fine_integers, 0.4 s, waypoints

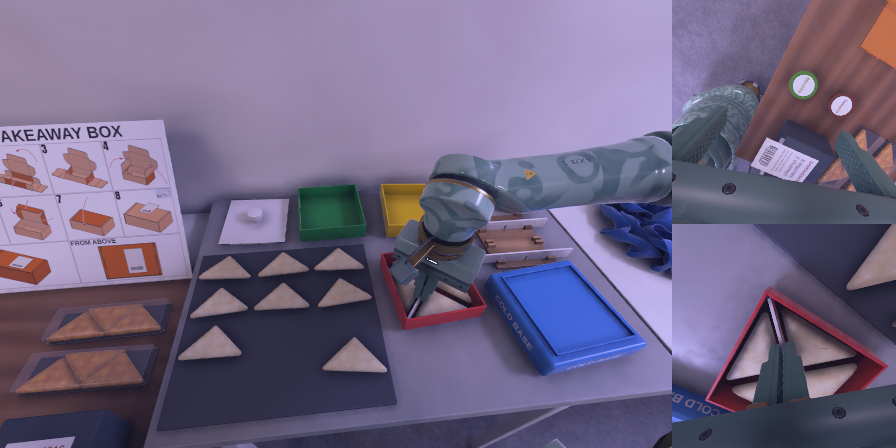R 386 -255 42, 0 0 -100, 82 57 0, 2. L 285 429 155, -1 0 -100, 100 0 -1, 110. Base. Head -21 46. Camera 187 -28 471, 66 -25 -71, -35 -94 0
38604,-25524,4172,-14541,-27821,23,193,28534,42926,15506,-22232,-22155,155,11000,0,0,0,-3583,7952

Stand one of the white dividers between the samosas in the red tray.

38622,-25611,4163,-14545,-27820,20,1483,28532,42916,15511,-22234,-22155,158,11000,5,1,0,-3555,7953
